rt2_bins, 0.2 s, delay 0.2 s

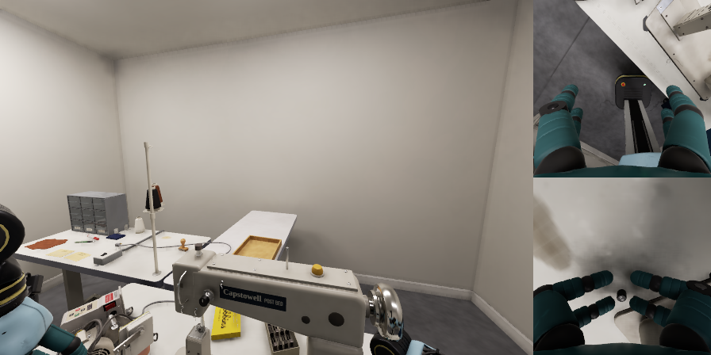R 310 -443 2, 0 0 -100, -34 94 0, 18, tips 19 -17 107, 19 17 107, -19 17 107, -19 -17 107. L 439 135 325, 0 0 -100, 0 -100 0, 112, tips 19 66 131, 19 -66 131, -19 -66 131, -19 66 131. Base. Head -29 7. Camera 134 -46 628, 87 -48 -13, -48 -88 0

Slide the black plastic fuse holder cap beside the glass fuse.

0 128 128 128 128 128 128 212 128 124 130 128 133 131 128 133 131 128 123 131 128 128 128 128 128 128 0 128 128 128 128 128 128 128 128 128 128 128 128 128 128 128 128 128
